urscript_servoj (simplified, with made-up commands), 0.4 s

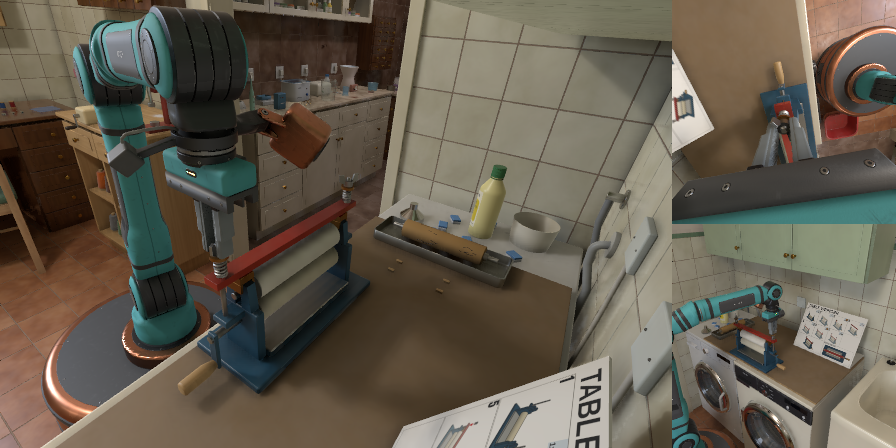R joints 45 -4 89 0 95 -107, 447 -391 250, -1 0 -100, -88 48 1, 17. Base. Camera 626 -764 510, -6 87 -49, 99 10 7
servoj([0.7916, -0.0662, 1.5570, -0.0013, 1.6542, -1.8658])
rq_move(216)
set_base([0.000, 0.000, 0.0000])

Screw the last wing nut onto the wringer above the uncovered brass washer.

servoj([0.7915, -0.0685, 1.5599, -0.0033, 1.6475, -1.6924])
rq_move(255)
set_base([0.000, 0.000, 0.0001])
